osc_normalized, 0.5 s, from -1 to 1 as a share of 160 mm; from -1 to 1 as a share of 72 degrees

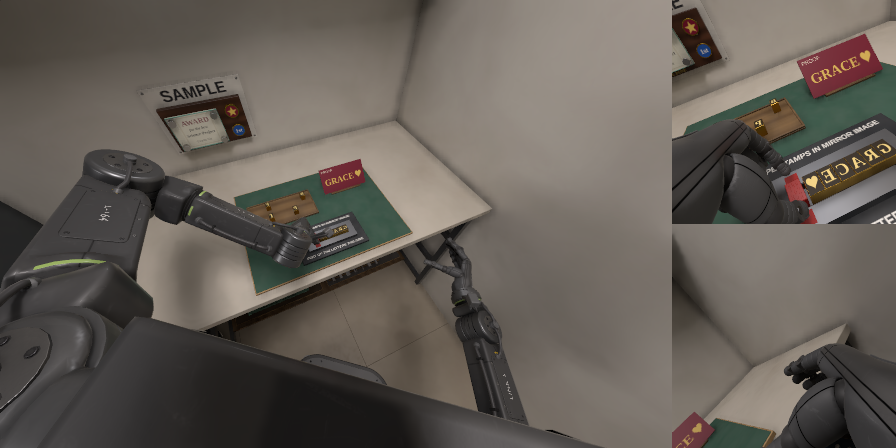R 485 -191 74, 61 78 -10, 79 -61 6, 81, tips 13 -10 103, 18 89 104, 3 90 105, -11 90 102, -24 88 86. L 463 165 60, 27 -28 -92, -78 -63 -3, 17, tips 12 -19 105, 13 -60 106, 6 -37 54, -9 -36 48, -19 -35 44. Base. Camera 124 17 624, 57 14 -81, 23 -97 0

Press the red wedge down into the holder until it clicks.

[0.000, 0.000, 0.000, 0.000, 0.000, 0.000, -1.00, 0.000, 0.000, 0.000, 0.000, 0.000, 0.000, 0.000, 0.000, 0.000, 0.000, 0.000, 0.000, 0.000, 0.000, 0.000, -0.001, -0.001, 0.003, -0.003, 0.002, 0.000, 0.58, 0.000, 0.000, 0.000, 0.000, 0.000, 0.000, -0.006, 0.000, 0.027, 0.001, 0.001, 0.024, 0.006, 0.015, 0.020, 0.000, 0.000, 0.000]
